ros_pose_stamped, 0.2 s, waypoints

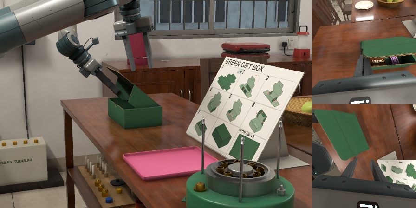R 657 -111 230, 22 3 -98, 85 -50 17, 53. L 615 114 109, 70 2 -71, 6 -100 3, 2. Camera 175 -1673 439, 32 93 -21, 95 -32 0
right_pose: {position: {x: 0.6571, y: -0.1112, z: 0.2300}, orientation: {x: 0.861, y: 0.497, z: 0.101, w: 0.043}}
right_gripper: {position: 0.0530}
left_pose: {position: {x: 0.6150, y: 0.1141, z: 0.1085}, orientation: {x: 0.924, y: 0.033, z: 0.381, w: 0.003}}
left_gripper: {position: 0.0020}

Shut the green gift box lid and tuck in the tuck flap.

right_pose: {position: {x: 0.6688, y: -0.0501, z: 0.2365}, orientation: {x: 0.754, y: 0.655, z: 0.043, w: 0.029}}
right_gripper: {position: 0.0690}
left_pose: {position: {x: 0.6152, y: 0.1141, z: 0.1086}, orientation: {x: 0.923, y: 0.034, z: 0.384, w: 0.004}}
left_gripper: {position: 0.0003}
